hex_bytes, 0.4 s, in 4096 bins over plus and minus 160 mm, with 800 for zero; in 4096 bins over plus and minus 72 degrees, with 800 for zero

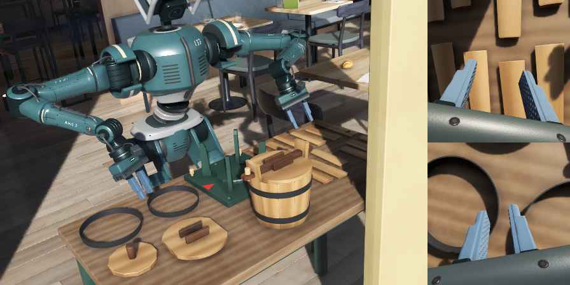R -278 673 1198, 36 92 -16, -51 5 -86, 24. L 250 653 1564, 33 92 -21, -92 26 -30, 52. Base. Camera 756, -4 41 91, 99 11 0

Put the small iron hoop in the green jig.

7EF7877E27CC602A42C754699877856DF62261E85F800800800
